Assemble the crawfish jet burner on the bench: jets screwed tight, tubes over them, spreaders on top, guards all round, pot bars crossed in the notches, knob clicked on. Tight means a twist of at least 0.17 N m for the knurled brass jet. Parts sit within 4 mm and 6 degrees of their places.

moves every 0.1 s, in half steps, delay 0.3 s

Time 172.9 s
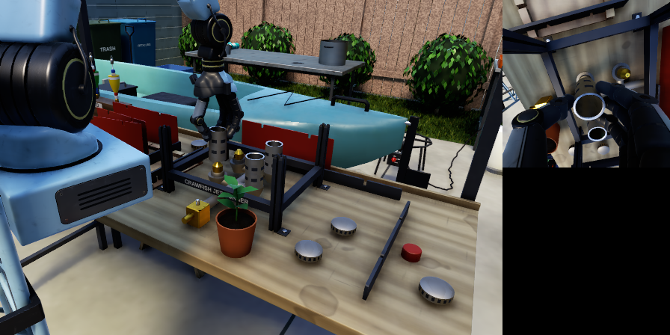C525 R476589498504600503575495566047t500468675i530524676m500538679r470525676e425425449

R501528498501500496500
R501530498
R501528498
R500526500t500508498m500486497
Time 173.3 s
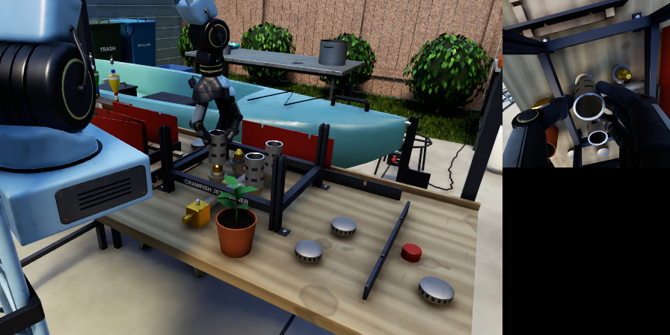C525 R476593498506600504574492567047t500468675i530524676m500538679r470525676e426427452

R500522500t500503499m500495499
R500516500t500499500m500501500r500501500
R500510500i500501500
R500506500i500502500m500501500r500502500
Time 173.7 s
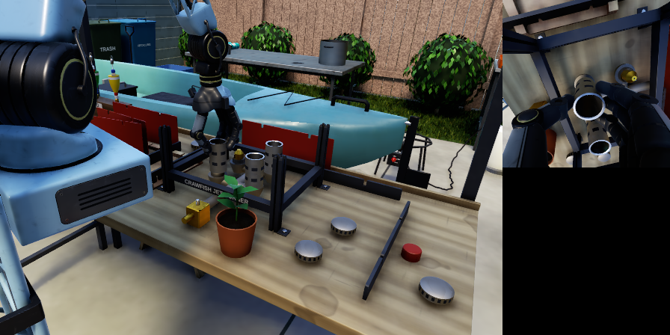C525 R476599498507600504574492566048t500467675i530524676m500539679r470525676e429430456

R500502500t500499500r500502500
Rt500498500i500503500m500502500r500502500
Ri500502500
Rm500501500r500501500
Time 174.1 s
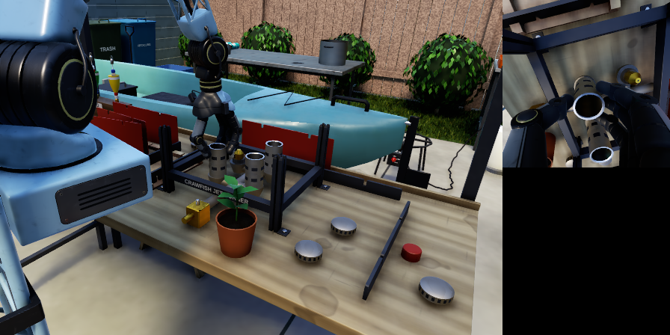C525 R476602498507600505574492566051t500466675i530526676m500540679r470527676e430431457

Rt500498500i500504501r500504501
R500502500t500495500i500510501m500503499r500510501
R500500500t500493500i500512501m500505499r500512501
R500490500m500503500
R500478500m500500499
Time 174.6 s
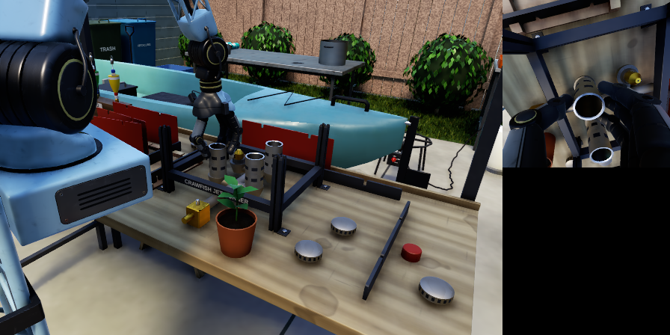C525 R476602498507600505574492566056t500463675i530531677m500542679r470532677e430431457

R497462503500498500500i500503500m500498499
R494452511500496500500t500498501m500499500r500502501
R486448527500492500500i500502500m500499500r500502500e462482477
R475454544498486499500
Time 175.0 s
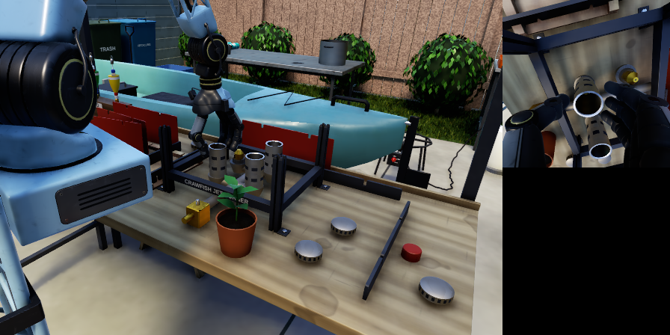C525 R476596499507600505574492567063t500457675i530541678m500544678r470540678e428428454

R461466564498480499500t500499500
R453482578497474501500m500499500
R448494587497470501500
R443500594497468501500
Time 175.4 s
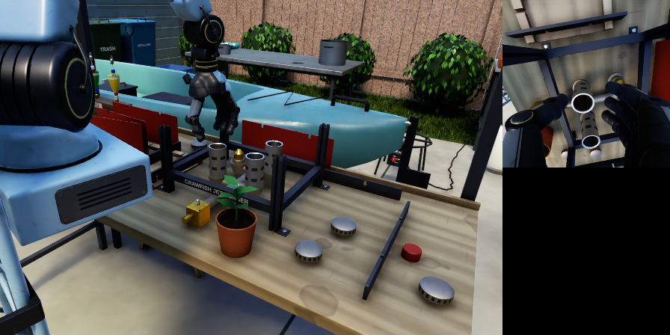C525 R471588508507600505567492574064t500456676i530542678m500543678r470542678e420426451

R440502597500468500500
R442502596500470500500
R443502594499470502500e480532542
R442502596499468502500
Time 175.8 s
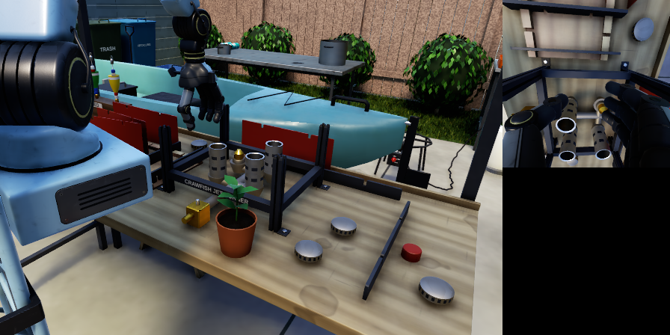C525 R459587528505600504548494587064t500455676i530542678m500543678r470542678e415430458

R440502597500468500500
R442502596502468501500
R442502596501468503500
R443502594499468502500
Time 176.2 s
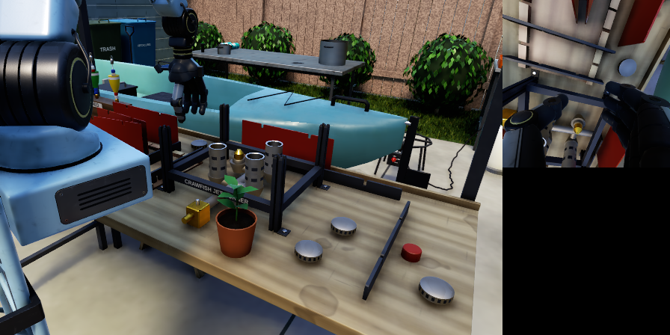C525 R446588548504600503526496596064t500455676i530542678m500543678r470542678e411438468

R442502596500468500500
R440502595502470501500e485548546
R442502596501470503500e487552546
R442502596501468503500e491556546
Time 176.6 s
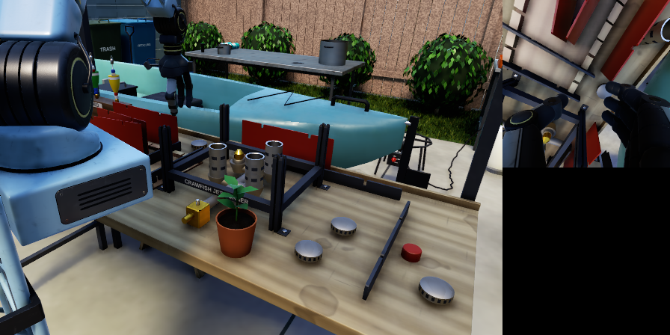C525 R433588569502600503502497600064t500455676i530542678m500543678r470542678e409447478

R444502596502468501500
R443504594502468501500
R444512592502470501500
R446522591503472503500
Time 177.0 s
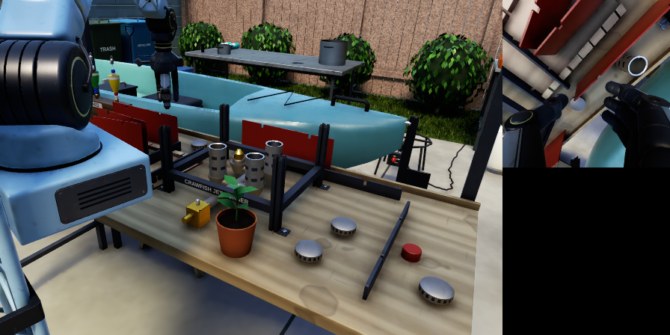C525 R421589590501600503479497598064t500455676i530542678m500543678r470542678e407460488

R452536580503474503500
R462546567502478501500
R471552549502484501500
R479550533504490501500
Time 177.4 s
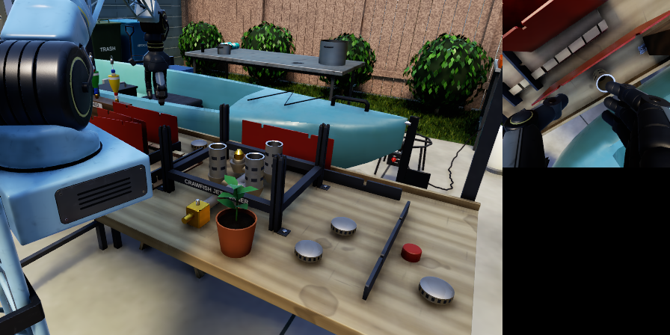C525 R408595611499600503456497590064t500455676i530542678m500543678r470542678e406479499

R492538516
R498524506502498501500
hold
R501504498
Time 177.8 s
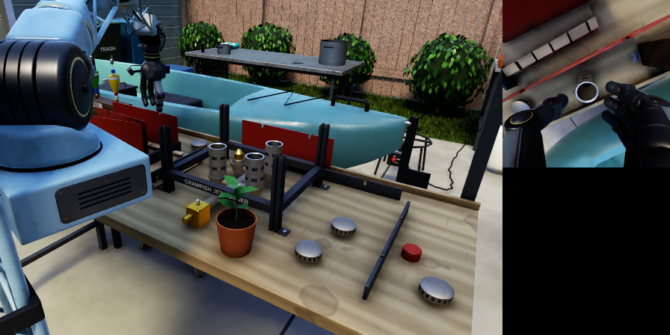C525 R404604617498600503451496587064t500455676i530542678m500543678r470542678e406493505

R501500498
hold
hold
R501506498
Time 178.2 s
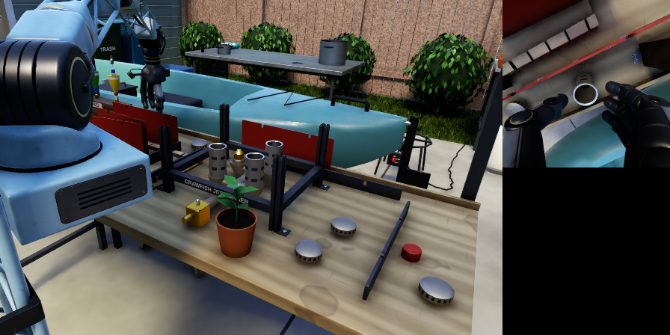C525 R404605617498600504450496587064t500455676i530542678m500543678r470542678e406494506

R501512498
R501526498
R502536501t500502499i500499500m500499500r500499500
R501540498t500505499i500496500m500495500r500495500
R500534500t500505500
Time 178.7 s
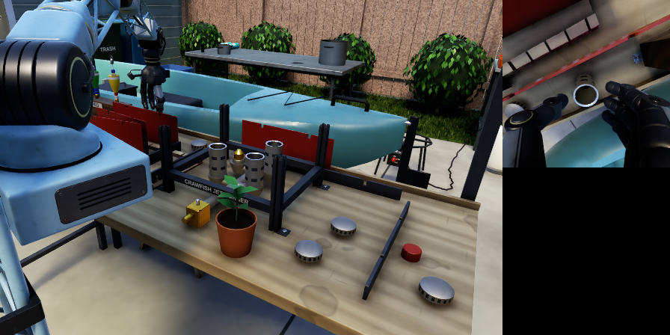C525 R404607617498600504450496587064t500455676i530542678m500543678r470542678e406496506

R500524500t500505500i500496500m500495500r500495500
R501514498t500504500i500496500m500496500r500496500
R501506498i500498500m500498500r500498500
Rt500501500
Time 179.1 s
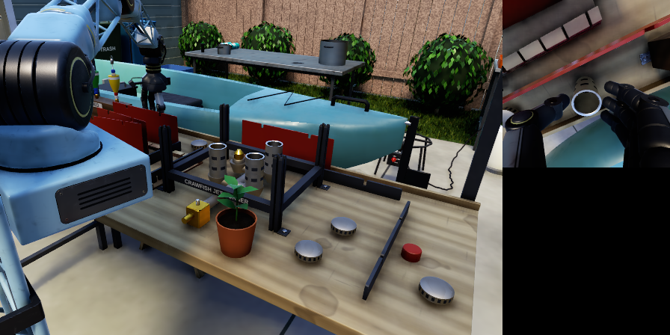C525 R404615617498600504450496587056t500459676i530539678m500539678r470538678e406500508

Rt500501500
Rt500505499i500498500m500497500r500497500
Rt500510498i500495499m500495499r500495499
Rt500513497i500493499m500493499r500493499
hold
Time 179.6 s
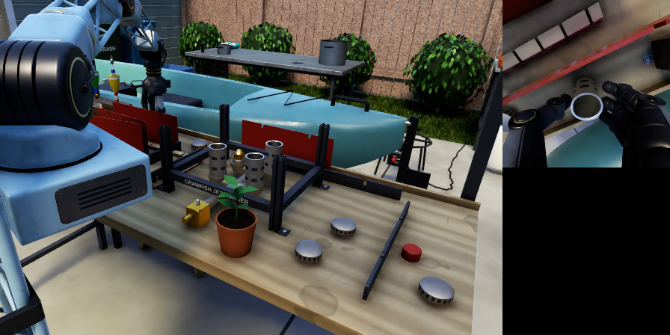C525 R404617617498600504450496587050t500463675i530536678m500536678r470535678e406500508

R500498500t500511497i500495499m500489498r500495499
Rt500510498i500496500m500487498
Rt500510498r500497500
Ri500498500m500486497
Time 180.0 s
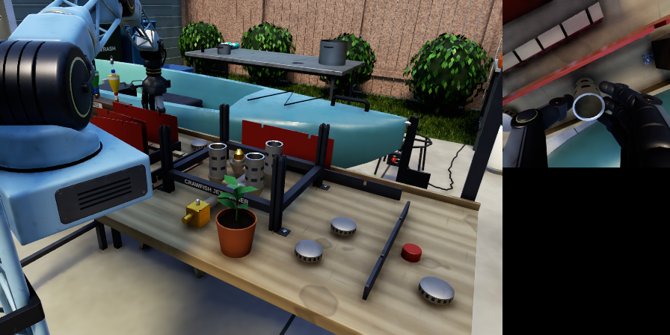C525 R404616617498600504450496587047t500467675i530529677m500537678r470528677e406500508

R500494500t500511498i500498500m500485497r500498500
R500488500
R503472497
R508454490t500511497i500499500m500483497r500498500e494464489
R516432485e499444480
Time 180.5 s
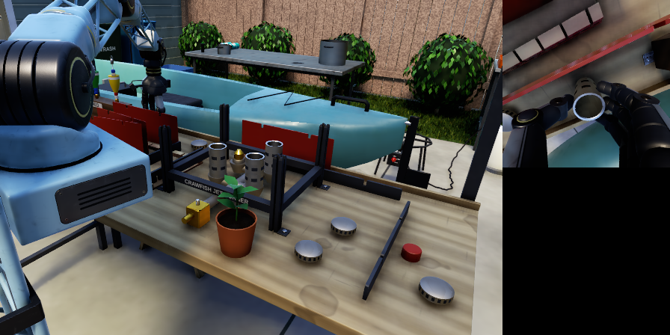C525 R404616617498600504450496587046t500468675i530526677m500538679r470525677e406500507

R521418478
R531408469
R536406460
R543408454
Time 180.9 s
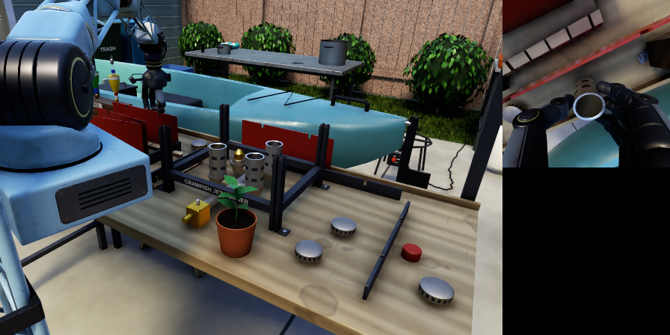C525 R407603614498600504450496587046t500468675i530525677m500538679r470525677e406489504

R548416448
R554426442
R561438435
R568450428
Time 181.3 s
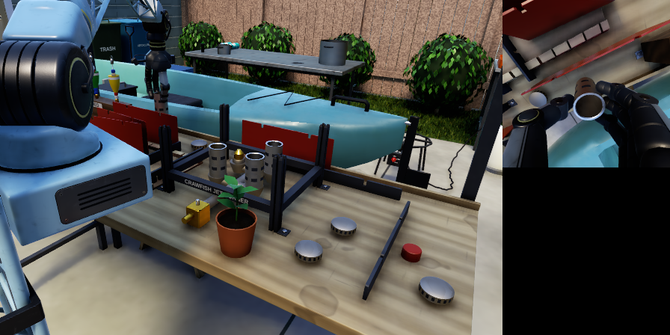C525 R415586606498600504450495587046t500468675i530525677m500538679r470524677e411469494

R572460425e524434447
R575464422e524438447
R575466422
R575466422
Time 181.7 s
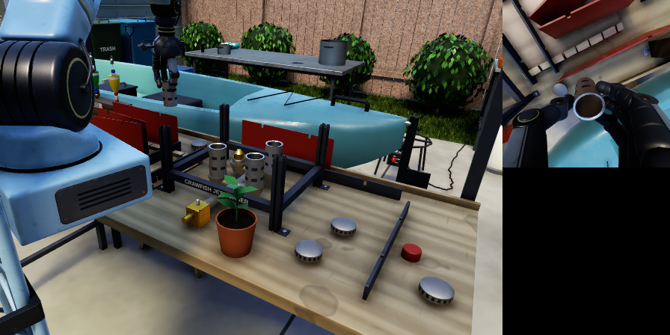C525 R430573590498600504451495587046t500468675i530525677m500538679r470524677e417453483

R575466422
R573466421
R573468421t500512497i500499500m500482496
R574470423
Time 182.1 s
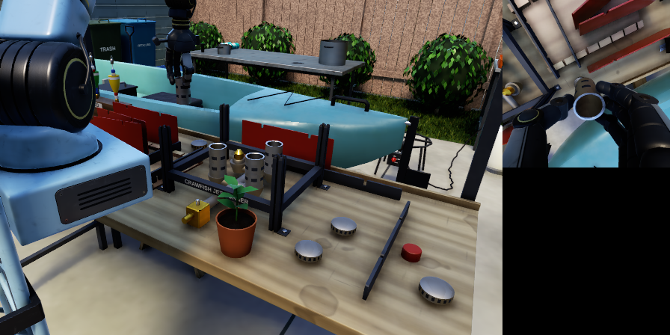C525 R444567575498600504451495587046t500468675i530525677m500538679r470524677e423440471

R574474423e521466450
R574486423e519472456
R572502423e522478464
R571522426
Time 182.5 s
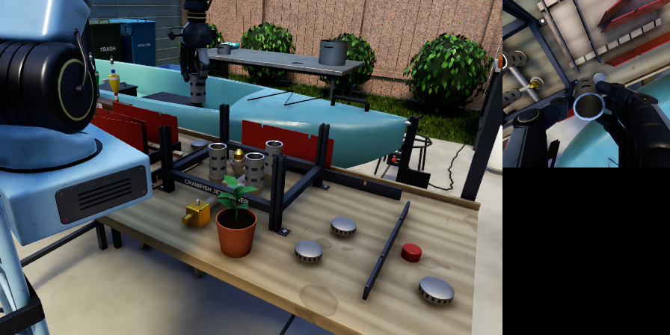C525 R460561558498600504451495587046t500468675i530524677m500538679r470524677e429432459

R567538431
R562554434
R558564437
R554568442
